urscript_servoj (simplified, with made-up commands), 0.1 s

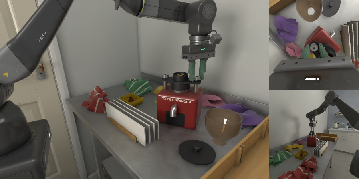R joints 1 56 44 0 80 92, 735 -71 202, 0 0 -100, -100 5 0, 33. Torso joints 460. Base. Camera 306 -564 396, 31 88 -35, 93 -36 -7
servoj([0.0090, 0.9770, 0.7761, 0.0029, 1.3882, 1.6090])
rq_move(179)
set_torso([0.460])
set_base([0.000, 0.000, 0.0000])

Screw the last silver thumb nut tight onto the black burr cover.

servoj([0.0104, 0.9774, 0.7759, 0.0048, 1.3871, 1.0962])
set_base([0.000, 0.000, 0.0001])
